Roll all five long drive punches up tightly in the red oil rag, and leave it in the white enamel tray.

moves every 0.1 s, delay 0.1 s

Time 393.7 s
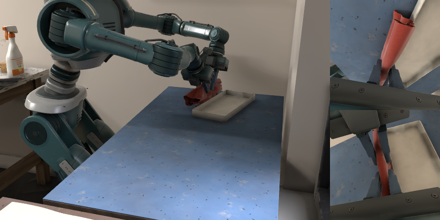C518 R539601622534577555585499448017e499551520 L543602629479592466585500448018e504549704

R513494493 L511495493
R515497491 L513497491
R516498490 L514499490
R516501490 L514501490
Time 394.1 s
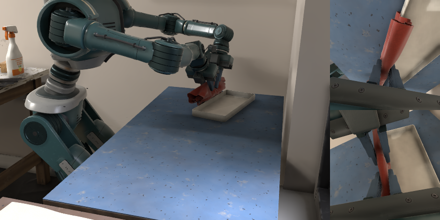C518 R543599619534577555585499448017e499549519 L547600626479592466585500448018e507549700

R516503491 L514504492
R513508492 L512509493
R511512493 L509512494
R511513493 L509513494
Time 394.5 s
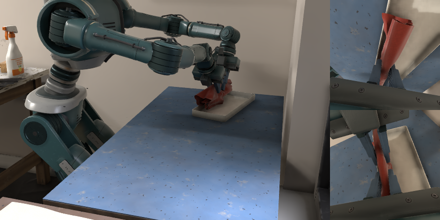C518 R549601616534576555585499448017e499550518 L553602623479591466585500448018e510550694

R513510492 L511511493
R513507492 L511508492
R513504492 L511505493
R513502492 L511503493
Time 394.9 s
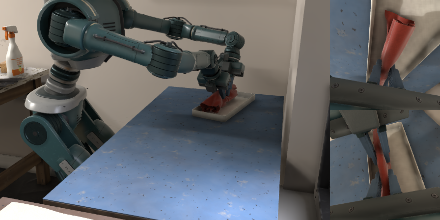C518 R554605613534576555585500448017e498552518 L558607620479591466585500448018e513552689

R512501493 L510501494
R508500495 L506501496
hold
hold
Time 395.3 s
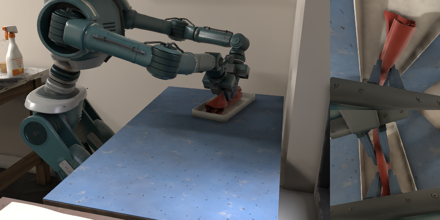C518 R558606611534576555585500448017e498553518 L562607617479591466585500448018e515552684

hold
hold
R502500499 L501501500
R504501498 L502502499
R504502498 L503503499
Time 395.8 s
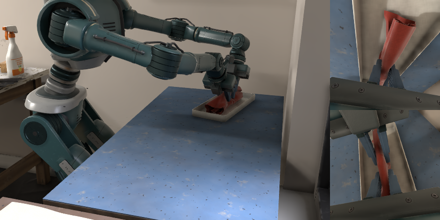C518 R558606610534576555585500448017e498553518 L562608617479591465585500448018e515552684

R504502498 L502503499
R503502498 L502503499
R503503497500500500510 L502503499500500500509
hold
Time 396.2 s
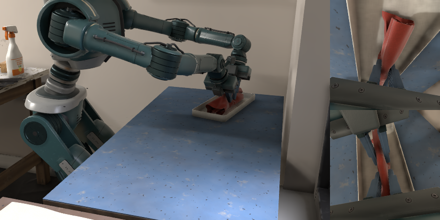C518 R559607610534576555585500448017e498553518 L563609616479591465585500448018e515553682

L500502500500500500510
hold
R500500500500500500492 L501500500500500500493
L501500500
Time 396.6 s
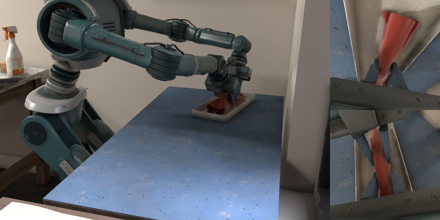C518 R560608609534576555585500448027e498554518 L563609616479591465585500448028e515553682

R501500500
hold
R500500500500500499505 L500501500500500500504
R500500500
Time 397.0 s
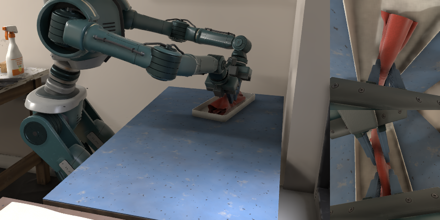C518 R560608609534576555586500448019e498554518 L563609616479591465585500448020e515553681

hold
R501500500500500500497
R500500500500500500490 L500500499
hold
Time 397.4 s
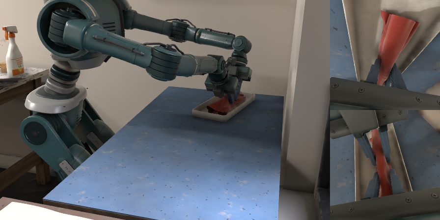C518 R560608609534576555586499448022e498554518 L563609616479591465585500448024e515553681

R500500500500500500507 L500500500
hold
hold
L500500500
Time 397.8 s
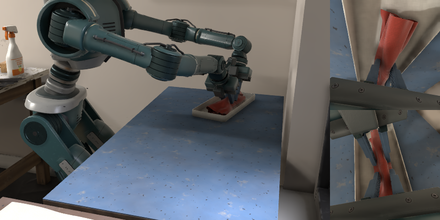C518 R560608609534576555585499448024e498554518 L563610616479591465585500448024e515553681

hold
hold
hold
hold
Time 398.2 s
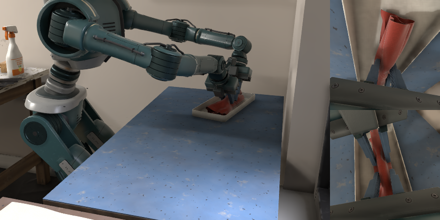C518 R560608609534576555586499448024e498554518 L563610616479591465585500448024e515553681

hold
hold
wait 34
R500500500500500500504 L500500500500500500503
hold
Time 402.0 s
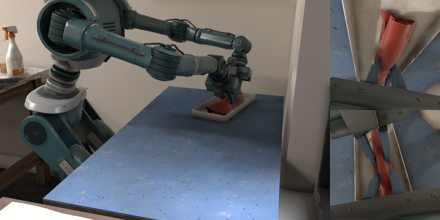C518 R560608609534576555586499448024e498554518 L563610616479591465585500448024e515553681

R500500500500500500506 L500500500500500500506
hold
R501500500500500500504 L501500499500500500504
hold
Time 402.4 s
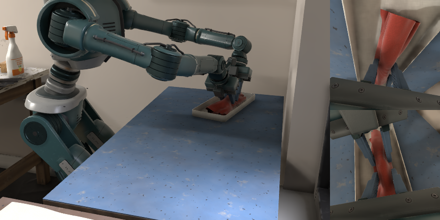C518 R560608609534576555586499448031e498554518 L563610616479591465585500448031e515553681

hold
L500500500
hold
hold
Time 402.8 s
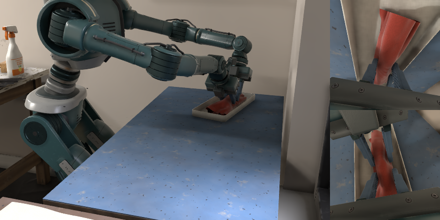C518 R560608609534576555586499448035e498554518 L564610616479591465585500448035e515553681

hold
R500500499500500500508 L500500500500500500508
R500499499500500500517 L500499500500500500517
R500498500e502495501 L500498500
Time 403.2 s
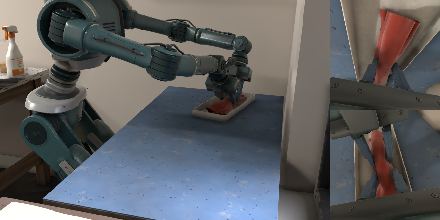C518 R560608609534576555586499448038e498554518 L564610616479591465585500448037e515553681

R500495500 L500496500
R500487500 L500489500
R500478499 L500481500
R497471498 L501474501e502485504
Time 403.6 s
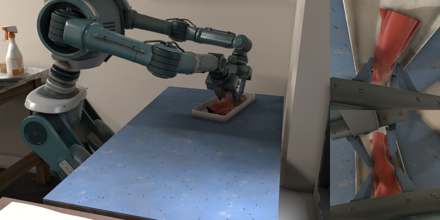C518 R560605609534576555586499448052e498552518 L564607616479591465585500448052e516552681

R493469494 L502471504
R485469486 L504470510
R477471479 L506469516
R472472475500500501500 L508469521
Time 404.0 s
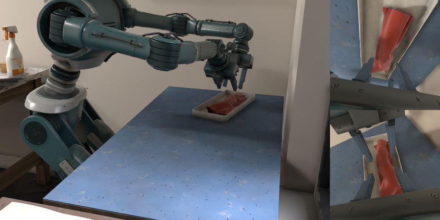C518 R557593606535576555586499448052e497545512 L565596618479591465585500448052e516547683

R472473475 L509470524
R476478478 L508475521
R481483483 L507481516
R489491491 L504491508
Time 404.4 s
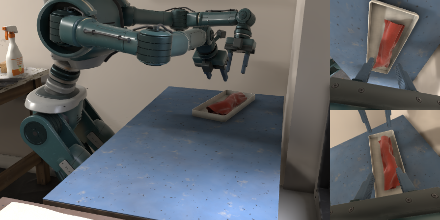C518 R546582596534576555585499448052e491539499 L568583627479591465585500448052e516541686

hold
R500500499 L500500500500501500500
hold
R500500500
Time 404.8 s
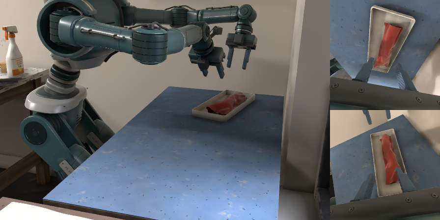C518 R543579593534576555586499448052e489538496 L569581629479591465585500448052e516540686

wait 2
L500501500
hold
L500501500
hold
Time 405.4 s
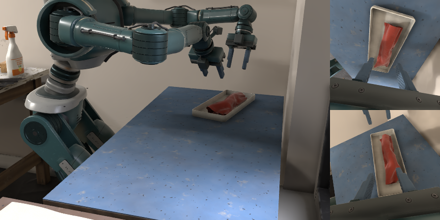C518 R543579593534576555586499448052e489538496 L569581629479591465585500447052e516540686

hold
R503512500496500502520
R506524500492500505500
R509533500489500507500
R510536499488500508500
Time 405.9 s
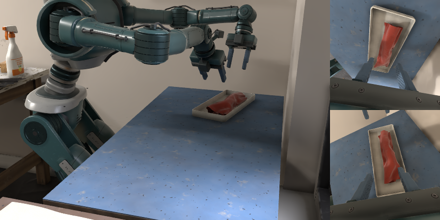C518 R544584593531580551586499448065e491539499 L569581629479591465585500447052e516540686

R509538498488500508500e515502526
R508535498489500507500e513503525
R505528499492501505500
R502522499496501502500
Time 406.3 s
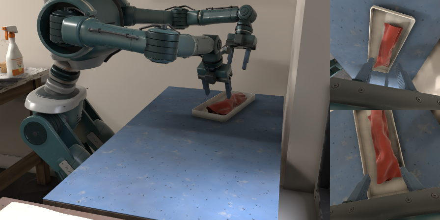C518 R548599593522591536586500449072e497540509 L569581629479591465585500447052e516540686

R501519499498500501500
R501518500
R500517501
R500515500500500499497
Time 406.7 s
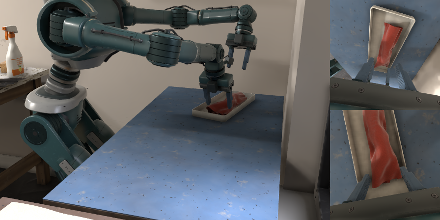C518 R549608593519593532586500448072e498544513 L569581629479591465585500447052e516540686

R500509499
R500504499500500500497
hold
R501500500500500500497
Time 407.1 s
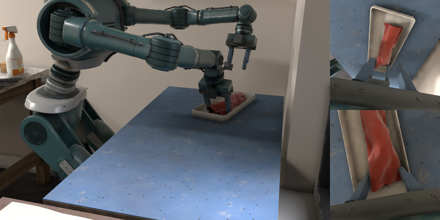C518 R549612593520593532586500448066e498546513 L569581629479591465585500447052e516540686

hold
R500500500500500500497
hold
R500500500500500500497
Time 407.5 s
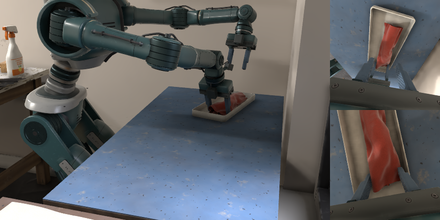C518 R549612593520593532586500448060e498546513 L569581629479591465585500447052e516540686

hold
R500500500500500500497
hold
R500499500500500500497
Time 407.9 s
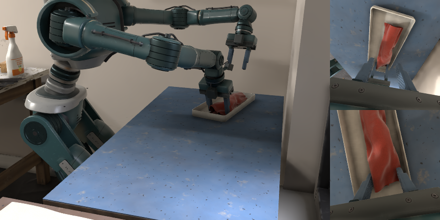C518 R549612593520593532586500448054e498546513 L569581629479591465585500447052e516540686

hold
R500500500500500500497
hold
hold
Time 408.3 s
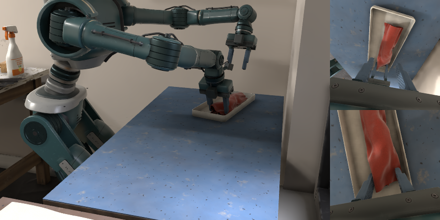C518 R549612593520593532586500448048e498546513 L569581629479591465585500447052e516540686

hold
hold
hold
hold
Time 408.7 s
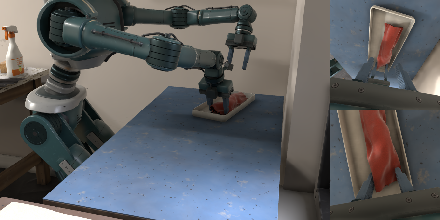C518 R549612593520593532586500448048e498546513 L569581629479591465585500447052e516540686

hold
hold
hold
hold
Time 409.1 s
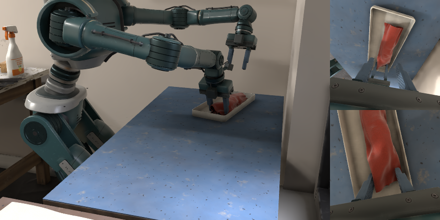C518 R549612593520593532586500448048e498546513 L569581629479591465585500447052e516540686

hold
hold
hold
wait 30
R501499499500500500514
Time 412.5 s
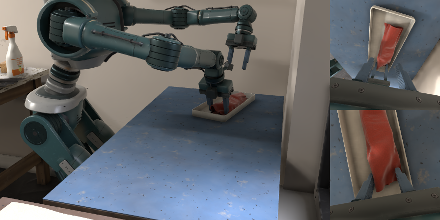C518 R549612593520593532586500448048e498546513 L569581629479591465585500447052e516540686

R502498499
R502501499
R501506500500500500497
R499506500
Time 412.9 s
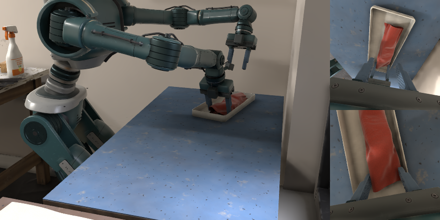C518 R550613592520593532586500448062e498546513 L569581629479591465585500447052e516540686

R498502501500500500497
hold
R499501500500500500497
R500501500
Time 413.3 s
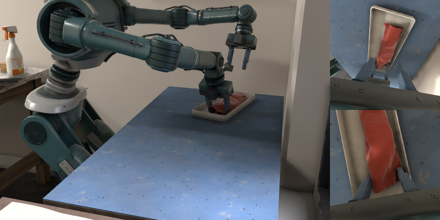C518 R549613592520593532586499448053e498547513 L569581629479591465585500447052e516540686

R500501500500500500497
hold
R500501500500500501497
R500501500
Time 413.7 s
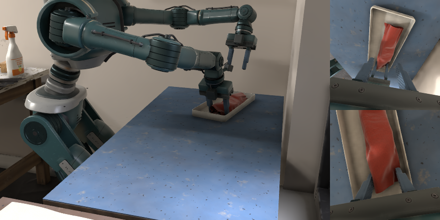C518 R549613592520593532586499448048e497547513 L569581629479591465585500447052e516540686

R500501500500500500497
hold
R500501500501500500497
hold
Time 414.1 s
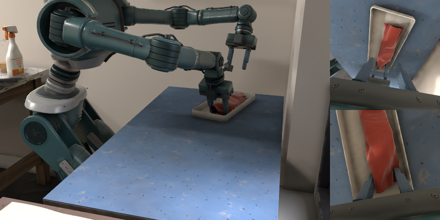C518 R549613592520593532586499448042e498547513 L569581629479591465585500447052e516540686

hold
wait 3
R500500500500500501510
R500497500
R500489501
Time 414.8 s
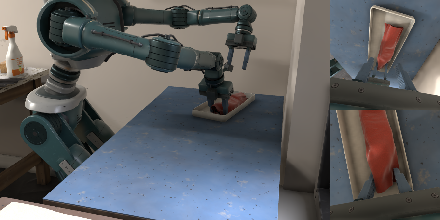C518 R549613592520592533586500448047e497547513 L569581629479591465585500447052e516540686

R500481501
R500475500
R499472500
R496469501
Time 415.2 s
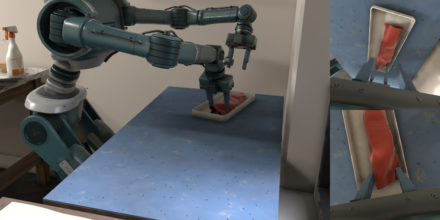C518 R549607592519593533586500448052e498543512 L569581629479591465585500447052e516540686

R492466502
R489464502
R489464502
R490471502
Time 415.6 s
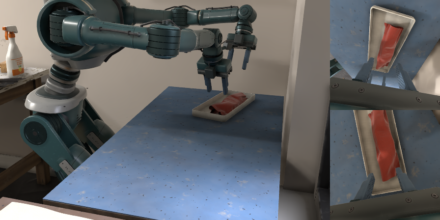C518 R546592593520592533586500448052e497536510 L569581629478591465585500447052e516540686

R492478502
R496488501
hold
hold
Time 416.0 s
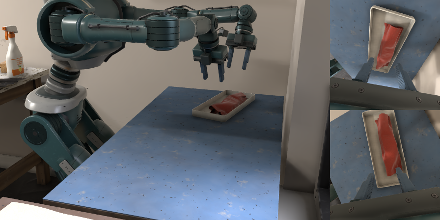C518 R543583594520593532586500448052e497532509 L569581629478591465585500447052e516540686

hold
R506509503501500499522 L496510491500500500522
R513519506502500498500 L492520482
R518527508503500498500 L488528475e500512496
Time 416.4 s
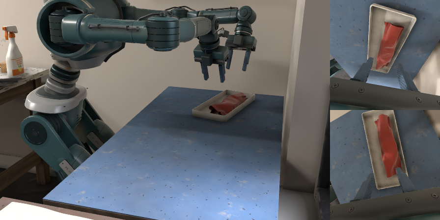C518 R544585594520592533586500448057e497532509 L568584627478591465585500447060e516541686

R519529510504500498500 L488530473e501510494
R518529509504500498500 L487531473e501513492
R515526507503500497500 L489530476
R509523504 L493526484
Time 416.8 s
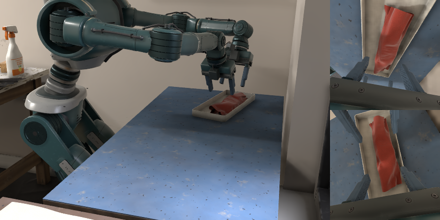C518 R552597598523590538586500448074e499540514 L563596616479591466585500447074e516546683

R503521502 L496523492
R501518501 L499520498
R500517500500500500488 L499519499500500500488
R500512500 L500514500
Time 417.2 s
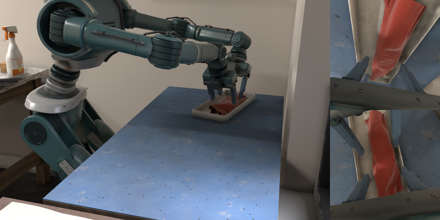C518 R554605599524589539586500448074e499545516 L561606612479591465585500447074e516551681

R500507500501500500480 L500508500500499500476
R500505500 L500504500
R500506499500500500486 L500504500500500500483
R500505500
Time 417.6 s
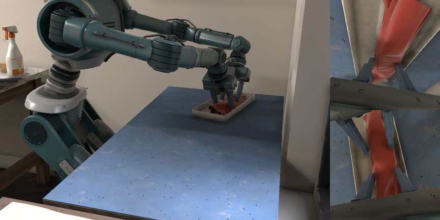C518 R554609599524589539586500448046e498548516 L561609612479591465585500448046e516553680

L500502500
R500501500
hold
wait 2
R500499500500500500515 L500500501500500500515
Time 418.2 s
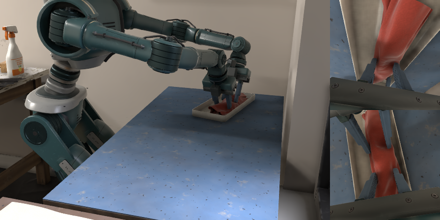C518 R554610599524589539586500448039e498548516 L561610612479591465585500448040e516554680

R500497500 L500498501
R500489500e502489499 L500489500
R500481500e502486498 L500479499
R499474500 L501472501
